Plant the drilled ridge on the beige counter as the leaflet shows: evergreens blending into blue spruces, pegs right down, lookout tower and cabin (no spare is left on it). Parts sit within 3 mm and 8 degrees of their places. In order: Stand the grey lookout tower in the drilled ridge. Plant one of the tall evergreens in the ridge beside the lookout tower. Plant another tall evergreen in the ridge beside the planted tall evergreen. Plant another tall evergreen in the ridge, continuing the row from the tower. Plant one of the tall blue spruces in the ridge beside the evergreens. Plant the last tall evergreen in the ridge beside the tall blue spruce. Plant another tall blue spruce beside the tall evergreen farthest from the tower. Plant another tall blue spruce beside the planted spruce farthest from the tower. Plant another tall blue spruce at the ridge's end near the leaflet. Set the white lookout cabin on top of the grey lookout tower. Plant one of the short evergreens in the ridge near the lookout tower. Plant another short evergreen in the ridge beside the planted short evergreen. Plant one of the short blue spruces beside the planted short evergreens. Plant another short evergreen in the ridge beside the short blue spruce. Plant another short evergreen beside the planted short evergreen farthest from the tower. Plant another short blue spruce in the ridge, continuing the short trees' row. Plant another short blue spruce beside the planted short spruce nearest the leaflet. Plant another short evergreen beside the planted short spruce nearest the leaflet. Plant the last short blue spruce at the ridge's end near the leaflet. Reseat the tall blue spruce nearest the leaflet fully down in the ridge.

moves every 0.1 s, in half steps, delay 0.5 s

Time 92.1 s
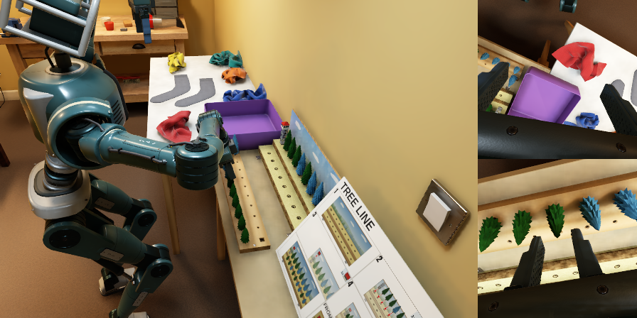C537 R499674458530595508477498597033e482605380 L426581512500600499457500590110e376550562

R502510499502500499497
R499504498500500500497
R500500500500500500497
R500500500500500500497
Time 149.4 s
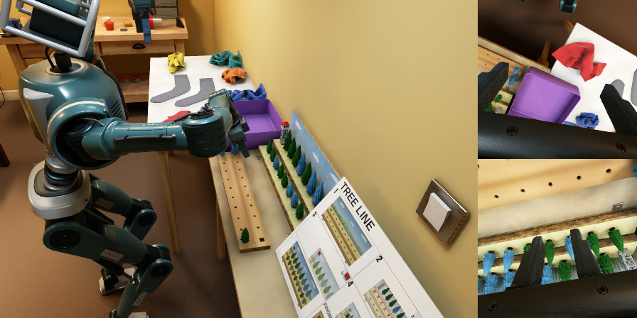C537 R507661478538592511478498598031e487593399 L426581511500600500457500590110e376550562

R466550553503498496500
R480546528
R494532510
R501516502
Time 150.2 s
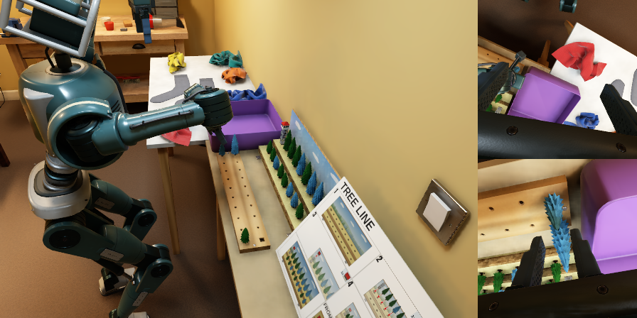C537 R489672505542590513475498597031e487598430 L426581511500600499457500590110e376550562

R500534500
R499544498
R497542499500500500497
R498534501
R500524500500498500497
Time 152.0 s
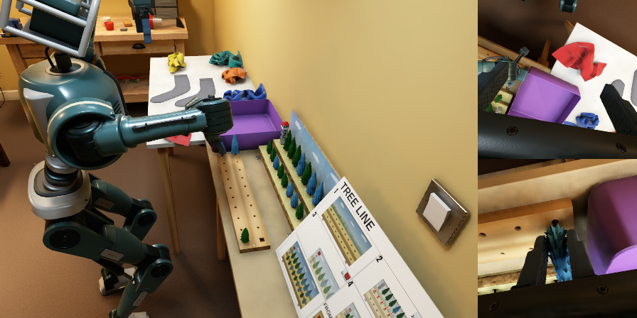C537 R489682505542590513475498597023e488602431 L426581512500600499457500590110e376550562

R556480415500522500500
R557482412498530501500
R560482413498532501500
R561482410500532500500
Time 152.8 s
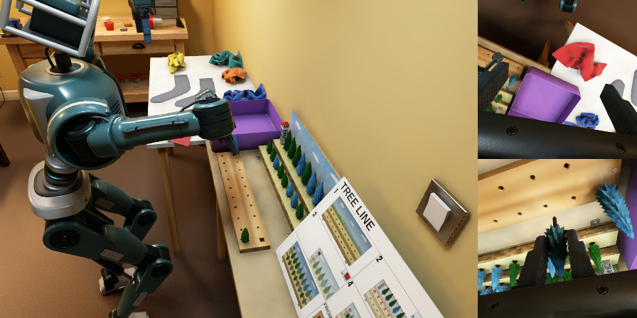C537 R504667482543590505493498600023e488594406 L426581512500600499457500590110e376550562

R560488413499532498500e484502454
R560488413499532498500e485502461
R560490413500532500500
R562492412500534500500
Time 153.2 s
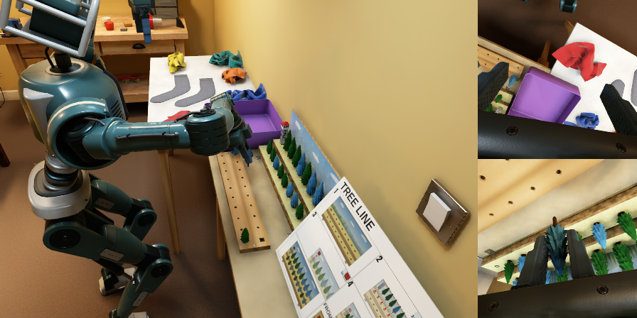C537 R517663463543590494518498598023e485594392 L426581512500600499457500590110e376550562

R562498412498534501500
R562502412498532501500
R561514416499532498500
R561528424499530498500
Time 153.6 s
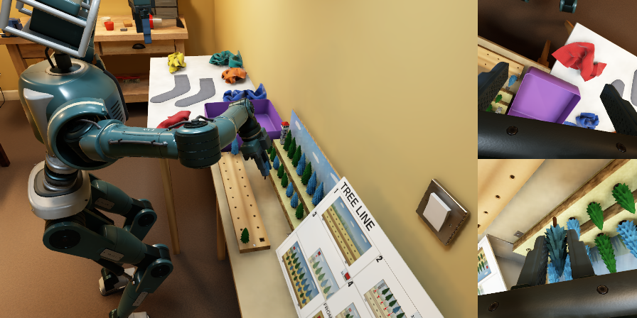C537 R531660443540590484541498591023e482595382 L426581512500600499457500590110e376550562

R554544438500518500500
R544554454
R527548473499500498500
R511532490
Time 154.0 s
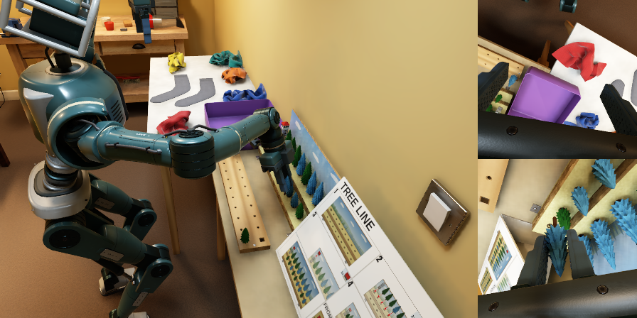C537 R545660424534591474563499578023e481598379 L426581512500600499457500590110e376550562

R503516501
R501506502
hold
hold
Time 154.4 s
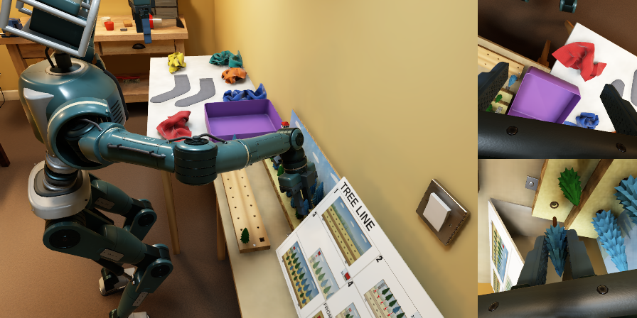C537 R555670411530591470572499570023e482603381 L426581511500600499457500590110e376550562

R500512500
R498526501
R498530501497498499500
R500526500e504502509
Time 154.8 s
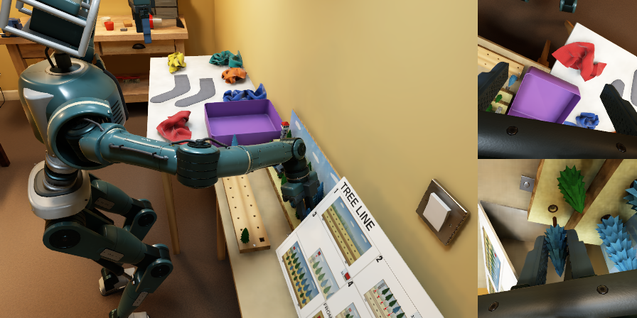C537 R556674410531590470572499570023e483604381 L426581512500600499457500590110e376550562

R500520500500500500500
R500514500
R500508500500500500497
R500502500500500500500
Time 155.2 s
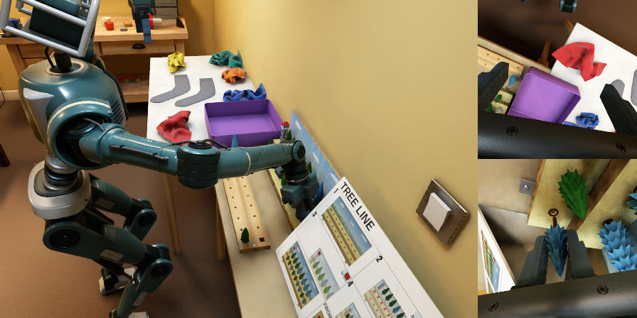C537 R556677410531590470571499570023e483606381 L426581512500600499457500590110e376550562

hold
hold
hold
hold
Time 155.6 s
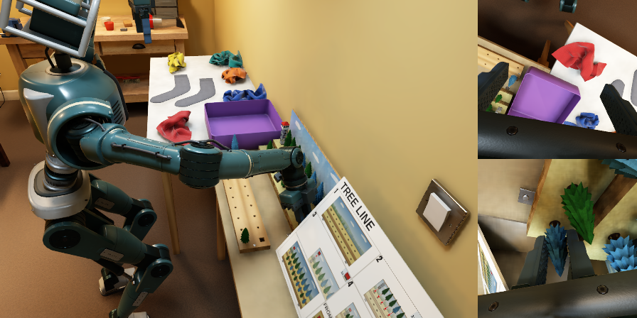C537 R556681410531590470571499570023e484606383 L426581512500600499457500590110e376550562

R500500500500500500508
hold
hold
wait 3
R491484509
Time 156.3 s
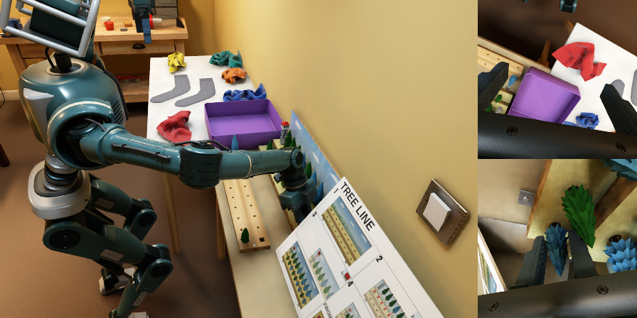C537 R556681410531590470571499570031e484606383 L426581512500600499457500590110e376550562

R484464517
R481434520
R481410520500498500500
R484404517500490500500
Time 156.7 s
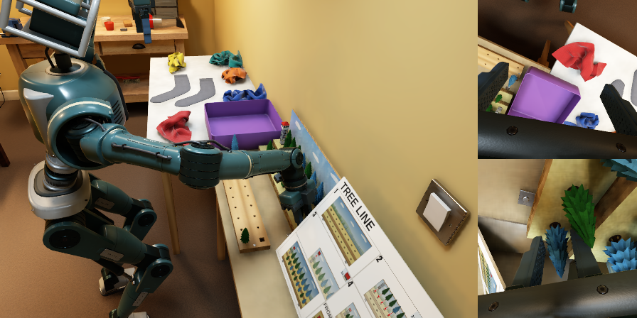C537 R556682410531590470571499570031e484606383 L426581512500600499457500590110e376550562

R485414514500478500500
R474430519500470500500
R461442530500466500500
R450454538500462500500
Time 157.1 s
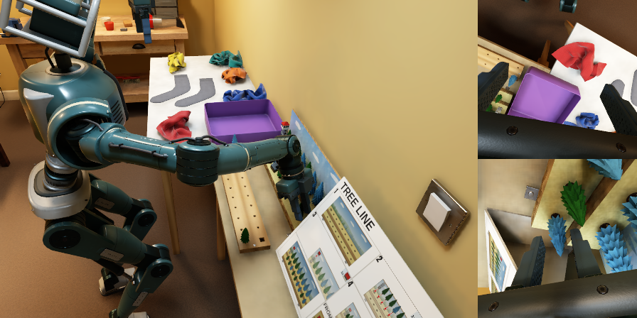C537 R552668414532590470571499571031e482601380 L426581512500600499457500590110e376550562

R444464541500462500540
R441470542499464498540e482490478
R439474543499464498540e484490481
R437478544500462500540e485494483
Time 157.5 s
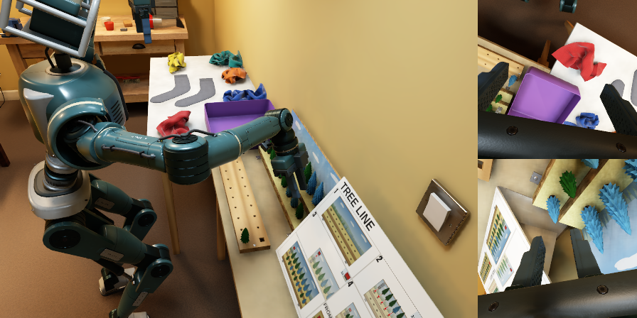C537 R546651419538590477554498584031e477596374 L426581511500600499457500590110e376550562

R436482547500462500540e487494486
R438484546500462500540
R435484545500464500540
R435486545500464500533
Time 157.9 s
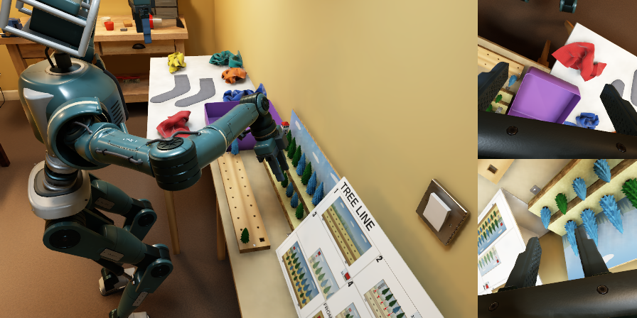C537 R533644428545589489528498596050e473594368 L426581511500600499457500590110e376550562

R436488547500464500500
R433488549500476500500
R432488547
R447490537
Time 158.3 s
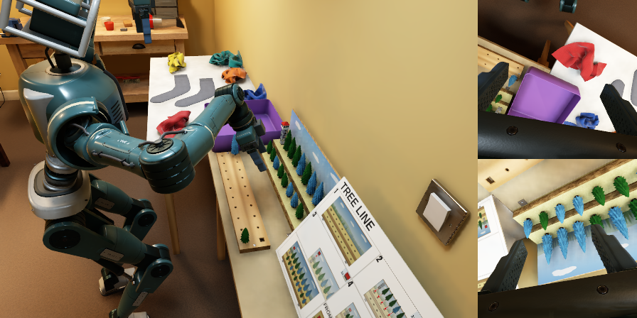C537 R519640439547588502499499600086e470593366 L426581512500600499457500590110e376550562

R467494523
R485498510501500502500
hold
hold
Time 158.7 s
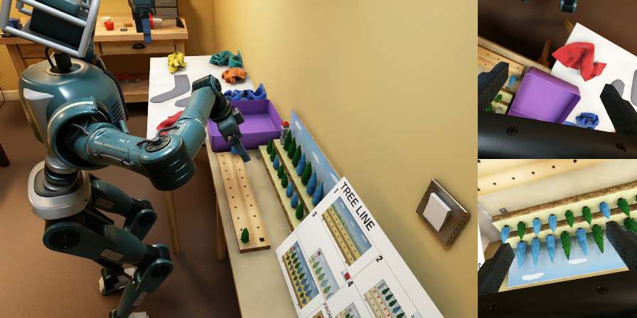C537 R504637449546588510481499598110e472590368 L426581511500600499457500590110e376550562

hold
R518504491500500500460e496502491
R540510482501500502460e493508486
R566516470500500504460
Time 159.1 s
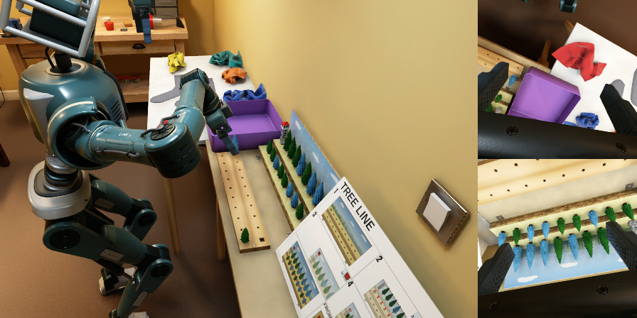C537 R499636452546588510482499598110e473588371 L426581511500600499457500590110e376550562

R585520460498502505460
R596522455498502505460
R601520455500502504460
R601522455500502504464
R600522453498500505500
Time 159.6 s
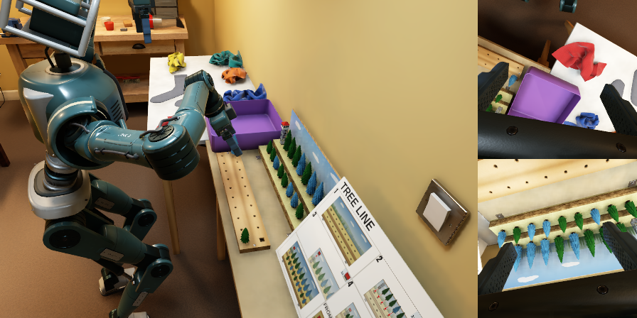C537 R505638449545589510481498598094e472590368 L426581511500600499457500590110e376550562

R598522454498500505500
R599522456500502504500e520500528
R599524456500502504500
R600522458499502503500
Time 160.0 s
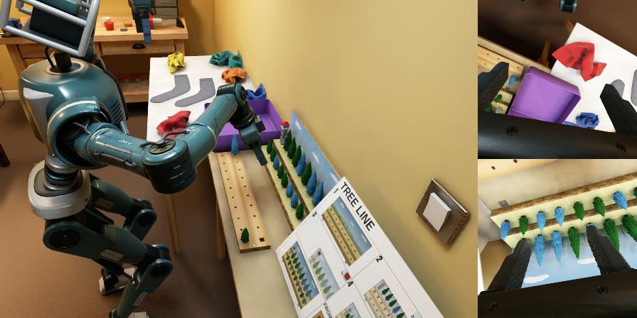C537 R527642440541591509483498599058e472595367 L426581512500600499457500590110e376550562

R592524461499502503500
R581524465499500503500
R556522477499500503500
R530518490
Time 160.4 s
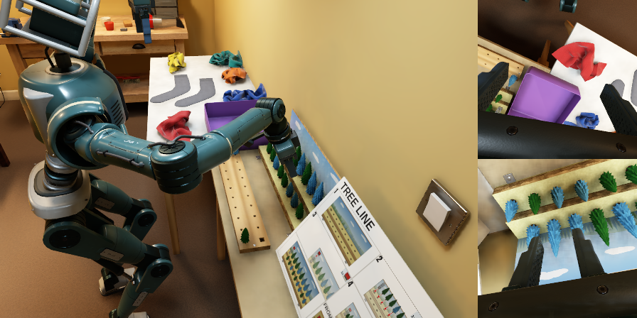C537 R549647430537593508484498599035e476596372 L426581512500600499457500590110e376550562

R513510498
hold
hold
R502520499
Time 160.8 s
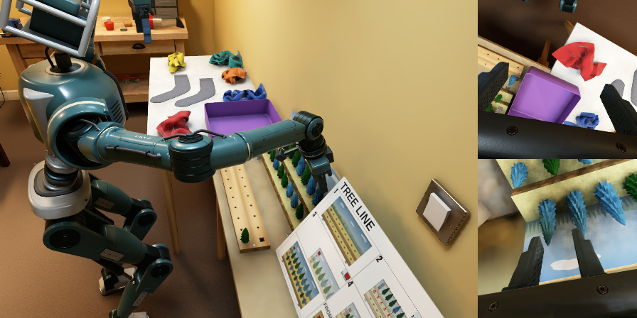C537 R567653421534594507485498599035e482599382 L426581512500600499457500590110e376550562

R504542498
R504552498
R504550500500500500497
R503542501
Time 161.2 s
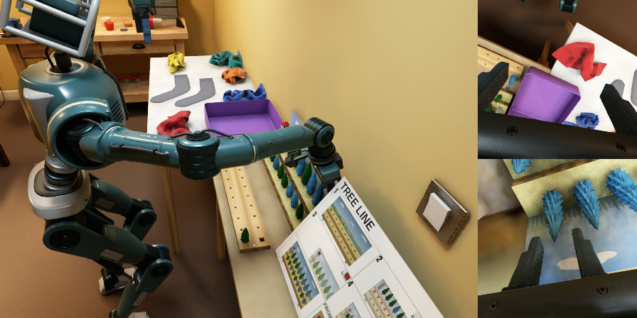C537 R570655420534594507485498599035e483600383 L426581512500600499457500590110e376550562

R501528502499500498497
R500514500
R499504498500500500497
hold
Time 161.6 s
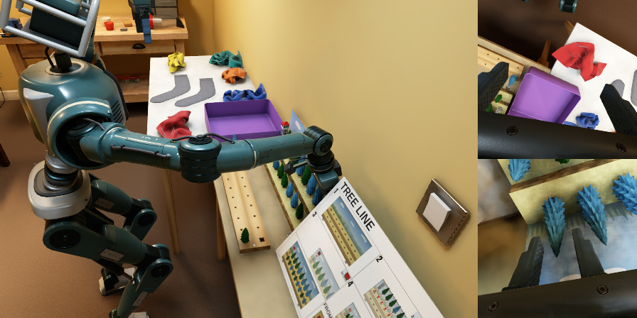C537 R570664420534594507485498599035e484604384 L426581511500600499457500590110e376550562

R500500500500500500497
hold
hold
R498492501500498496500
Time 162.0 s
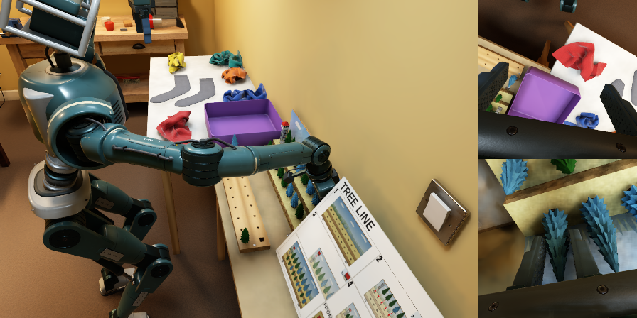C537 R571669420534594507485499599028e484606384 L426581512500600499457500590110e376550562

R496484502500496491500
R496476500501496493500
R498470501500496496500
R500474500
R500480500
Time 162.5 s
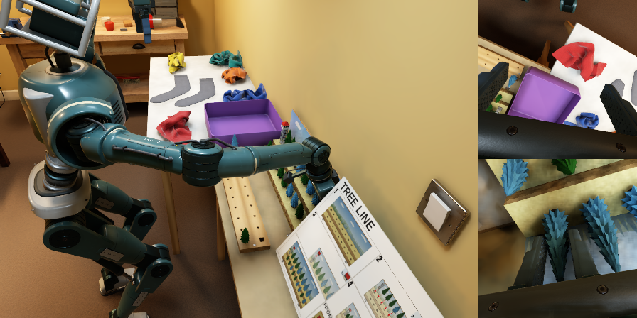C537 R571669420536593507484499599028e484606383 L426581512500600499457500590110e376550562

R500488500
hold
hold
R501514502
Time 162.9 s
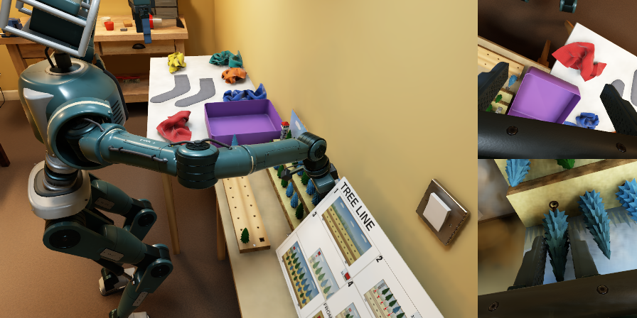C537 R570663420539592508482499598028e482604380 L426581512500600499457500590110e376550562

R503526501499500503500
R502526499
R499520498
R498518496e500502500
